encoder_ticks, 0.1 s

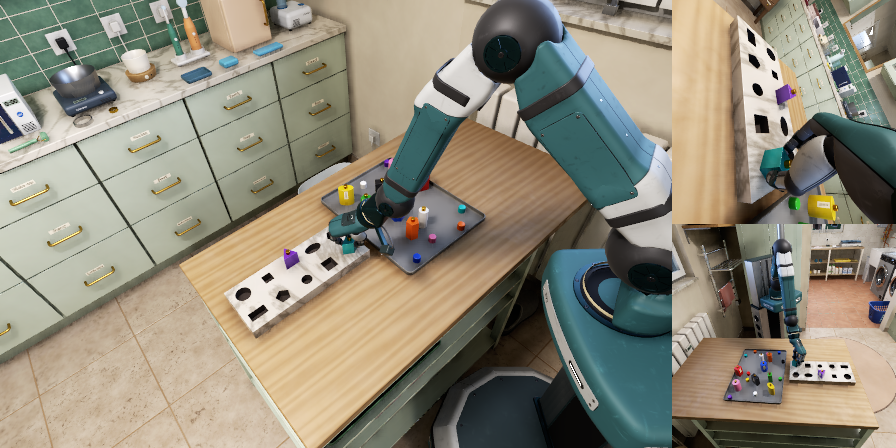R joints 33 39 121 -21 -30, 499 -305 820, -5 -30 -95, 99 -16 0, 11, tips 15 28 124, 15 64 125, 7 44 67. Torso joints 620. Base. Camera 438 335 1550, 9 -69 -72, -100 -4 -9
2418,2487,3429,1808,1708,11,15,28,124,15,64,125,7,44,67,620,0,0,2048

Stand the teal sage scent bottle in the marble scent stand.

2418,2489,3428,1807,1708,0,16,31,123,16,61,124,7,44,68,620,0,0,2048
